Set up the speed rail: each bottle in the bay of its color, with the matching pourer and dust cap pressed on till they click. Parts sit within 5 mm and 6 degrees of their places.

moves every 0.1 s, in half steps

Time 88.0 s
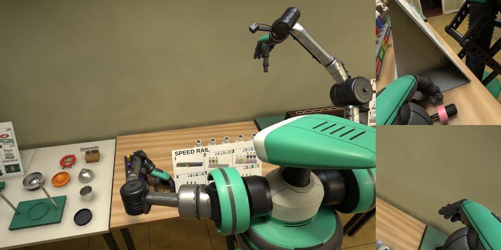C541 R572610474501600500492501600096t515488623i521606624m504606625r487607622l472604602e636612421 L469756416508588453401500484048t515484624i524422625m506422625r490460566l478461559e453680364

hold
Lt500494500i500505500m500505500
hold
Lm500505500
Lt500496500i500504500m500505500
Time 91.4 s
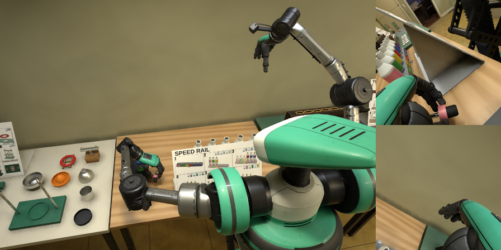C541 R572610474501600500492500600096t515488623i521606624m504606625r487607622l472604602e636612421 L455741435512599491401512499019t515470624i524435625m506437625r490457556l478458551e453677368

L458464584535512494500
L466462586534510495500
L483456584534510495500
L505452577537512494500
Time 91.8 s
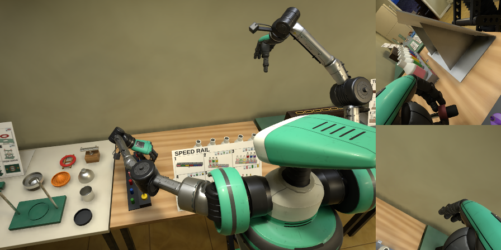C541 R572610474501600500492500600096t515488623i521606624m504606625r487607622l472604602e636612421 L448733453517597515402516511019t515470624i524435625m506437626r490457556l478458551e461677385

L531452561537512494500
L557452541534510495500
L576456522532510494500
L589458506533512493500e463504429
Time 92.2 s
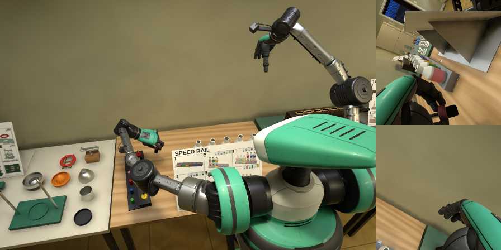C541 R572610474501600499492501600096t515488623i521606624m504606625r487607622l472604602e636612421 L458723465522590538404514523019t515470624i524435625m506437626r490457556l478458551e459677381

L595462496534512491500e466496428
L600466489535512489500
L602470486535512489500
L600472485534512491500
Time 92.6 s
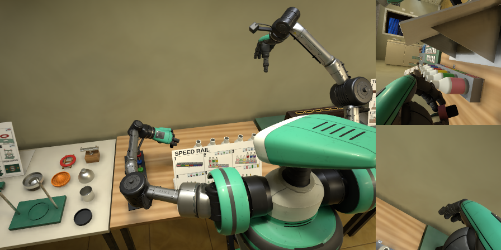C541 R572610474501600499492501600096t515488623i521606624m504606625r487607622l472604602e636612421 L479715465531576557407511535019t515470624i524435625m506437626r490457556l478458551e453676367

L600474487534512491500
L602474490535512489500
L598476497535512489500e497502485
L588480508534512491500e502508501
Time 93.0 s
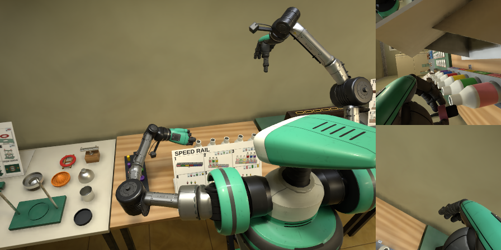C541 R572610474501600499492501600096t515488623i521606624m504606625r487607622l472604602e636612421 L500709465539558572411506544019t515470624i524435625m506437626r490457556l478458551e452676362

L571490515531510492500t504478492i498514495m500513493
L547506518524508492500
L525512513516506495500
L508508506
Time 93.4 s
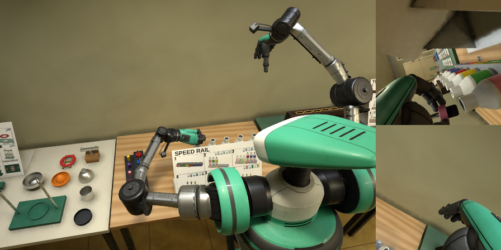C541 R572610474501600500492501600096t515488623i521606624m504606625r487607622l472604602e636612421 L511708469546542578414501550019t516471624i524436625m507437625r490457556l478458551e453680364

hold
hold
hold
L499498497499500497500
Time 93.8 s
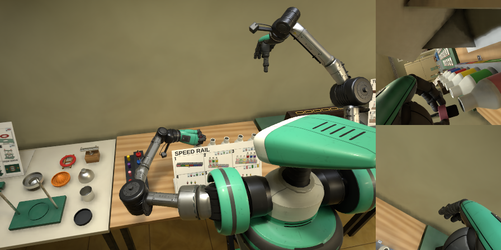C541 R572610474501600500492500600096t515488623i521606624m504606625r487607622l472604602e636612421 L511709469546541578414501551019t516471624i524436625m507437625r490457556l478458551e453681364

L496500495497500492500e503514495
L492500494496500486500
L490502493492500485500
L494502495495500488500e505514496
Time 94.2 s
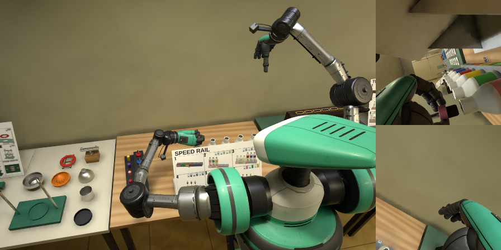C541 R572610474501600500492501600096t515488623i521606624m504606625r487607622l472604602e636612421 L510709468550540577414511550019t516471624i524436625m507437625r490457556l478458551e454683363

L499508497e505518498
L501512498e504514500
L500512500e504512500
L500510500e506512501
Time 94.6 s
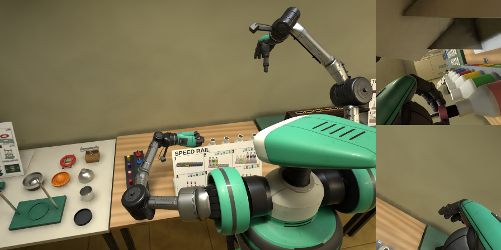C541 R572610474501600500492501600096t515488623i521606624m504606625r487607622l472604602e636612421 L509711467551539577414512550019t516471624i524436625m507437625r490457556l478458551e455686363

L500510500e506514501
L501510498e505514503
L501512498e504514500
L500510500e504512500
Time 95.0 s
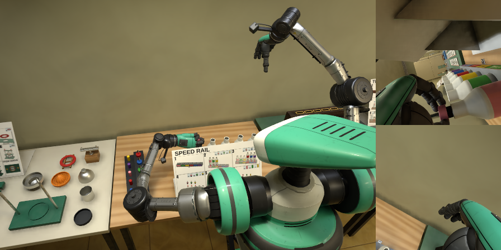C541 R572610474501600500492501600096t515488623i521606624m504606625r487607622l472604602e636612421 L510714467551539577414512550019t516471624i524436625m507437625r490457556l478458551e456689362

hold
hold
L500498500t503479494i498512497m499511495
L500496500t501490498i499505499m499505498e504506502
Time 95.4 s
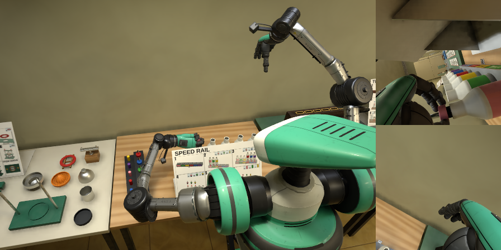C541 R572610474501600500492501600096t515488623i521606624m504606625r487607622l472604602e636612421 L509714467550539577414512550020t516471624i524436625m506437625r490457556l478458551e456690363

L500494500t500501500i500499500m500499500e505510503
L501494498499502502500e505510503
L500492500496506503500t500502500i500499500m501498500
L499488502494510503500t500502500i500498500m500497500
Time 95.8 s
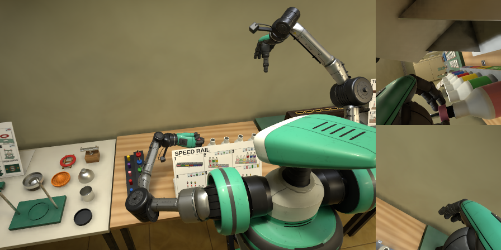C541 R572610474501600500492501600096t515488623i521606624m504606625r487607622l472604602e636612421 L509713467552540575415512552023t515473624i524434625m507436625r490457556l478458551e457692363

L498484504487514507500t500504500i500496500m500496500
L501482503480518512500t500509500i500490500m500489500r500502504l500500503
L501482503476516515500i500492500m500490500r500501503l500501503
L500484504476512517500r500502507l501502506
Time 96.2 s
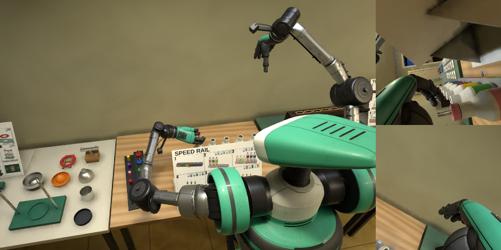C541 R572610474501600500492500600096t515488623i521606624m504606625r487607622l472604602e636612421 L509710467556555562421513560042t515481624i524425625m507425625r490458559l478459554e459690372

L503484504475506518500r500501504
L503484504476502519500r500500504l500500503
L502484501476498519500r500500502l500500502
L504486502476496519500r500500502
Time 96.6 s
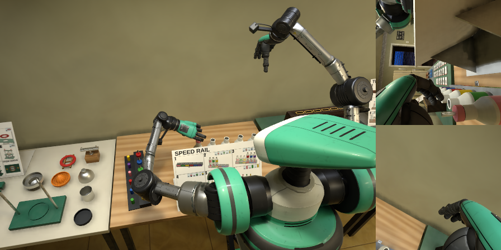C541 R572610474501600500492500600096t515488623i521606624m504606625r487607622l472604602e636612421 L510707468548572549420514558044t515483624i524424625m507424625r490459564l479460558e461686379

L504486502476492519500
L504486502476490519500r500501501l500501501
L504488502477488517500r500501501
L504488502479484518500r500501501
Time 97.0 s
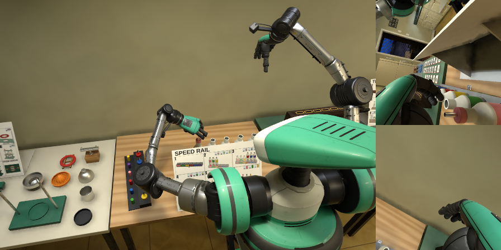C541 R572610474501600500492501600096t515488623i521606624m504606625r487607622l472604602e636612421 L510705468535586538414513549044t515483624i524424625m507424625r490460565l478461559e462682385

L504490502476482519500
L504490502476482519500e506476519
L505490503477480517500
L504490505476478517500
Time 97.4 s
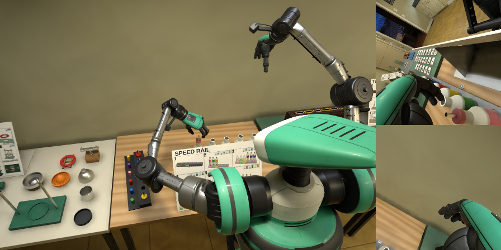C541 R572610474501600500492501600096t515488623i521606624m504606625r487607622l472604602e636612421 L510704468518595526407508535044t515483624i524424625m507424625r490460566l478461559e463678388

L504494502476476517500
L503494504476476517500
L503494504475474514500
L503496504475474514500e509478518
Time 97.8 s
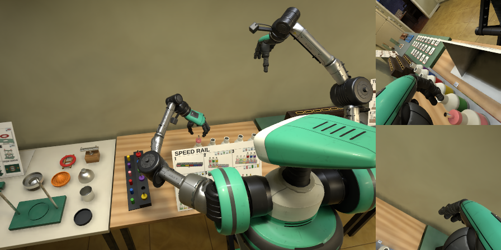C541 R572610474501600500492501600096t515488623i521606624m504606625r487607622l472604602e637612421 L510703468505599509401503515044t515483624i524424625m507424625r490460566l478461559e466675393

L504498502480480512500
L501498503485486508500
hold
L500498500497498501500
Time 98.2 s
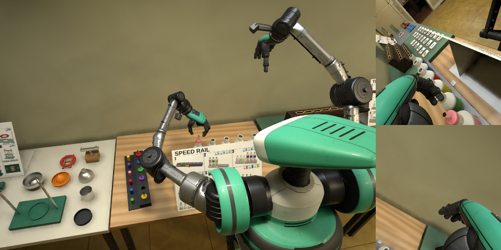C541 R572610474501600500492501600096t515488623i521606624m504606625r487607622l472604602e636612421 L510703468500600499400500507044t515483624i524424625m507424625r490460566l478461559e467672396

hold
hold
L504514502503500499500
L507530504t500497500i499503500m500503500
L505544503t500495500i499505500m500505500
